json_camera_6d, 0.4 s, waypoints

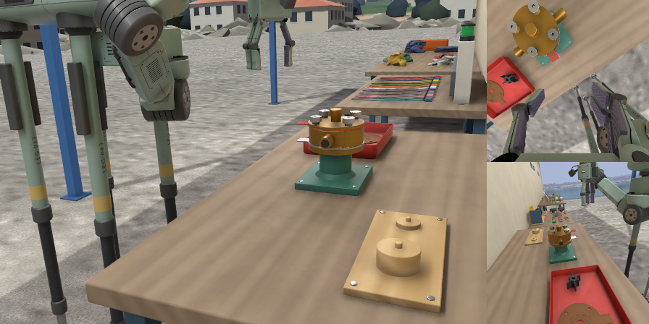R 63 -227 1030, 5 96 29, -87 18 -46, 80. Base. Camera 350, -5 -96 -29
{"arm": {"position": [0.063, -0.227, 1.030], "rotation": [0.491, 0.230, -0.840, -0.870, 0.182, -0.458], "gripper": 0.080}, "base": [0.000, 0.000, 0.000]}

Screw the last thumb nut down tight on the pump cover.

{"done": true}
